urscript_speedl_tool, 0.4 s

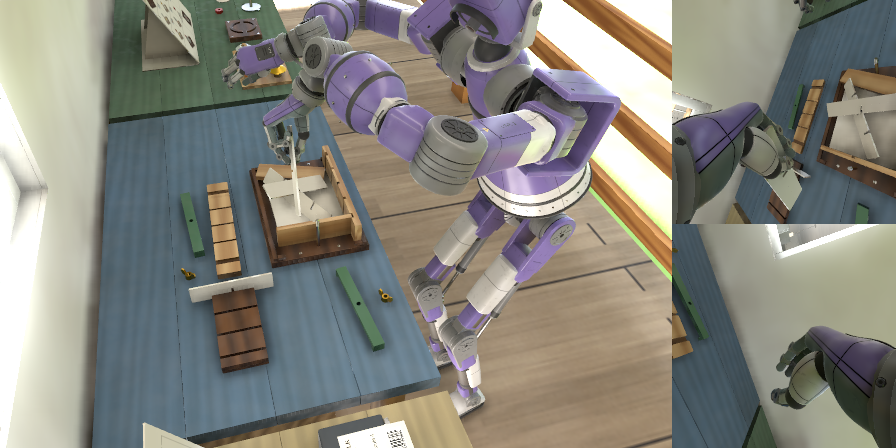R -238 700 1239, -56 73 39, -77 -30 -56, 26, tips 15 26 124, 23 67 126, 6 67 125, -10 41 66. L -91 682 915, 7 96 -26, 92 -17 -36, 0, tips 14 -38 123, 23 -48 124, 6 -52 125, -10 -36 63. Base. Camera 946, 0 69 73, 100 0 0

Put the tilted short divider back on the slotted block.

speedl(in_tool([0.132, 0.126, -0.082, -0.16, -0.29, -0.59]), a=5) # right
rq_move(186) # right
set_thumb([0.000, 0.000, 0.000]) # right
set_index([0.000, 0.000, 0.000]) # right
set_middle([0.000, 0.000, 0.000]) # right
set_ring([0.000, 0.000, 0.000]) # right
speedl(in_tool([-0.073, -0.007, 0.014, -0.22, 0.36, -0.54]), a=5) # left
rq_move(255) # left
set_thumb([0.000, 0.000, 0.000]) # left
set_index([0.000, 0.000, 0.000]) # left
set_middle([0.000, 0.000, 0.000]) # left
set_ring([0.000, 0.000, 0.000]) # left
set_base([0.000, 0.000, 0.000])
